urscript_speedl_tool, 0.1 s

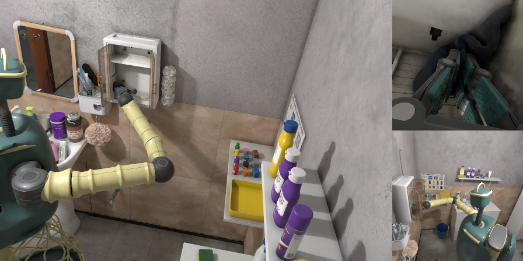R -372 861 1671, -36 18 91, 7 98 -17, 7. Base. Camera 2110, 6 55 83, 99 -11 0

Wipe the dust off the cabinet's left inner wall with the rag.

speedl(in_tool([-0.022, -0.023, -0.048, 0.11, -0.21, -0.04]), a=5)
rq_move(246)
set_base([0.000, 0.000, 0.00])
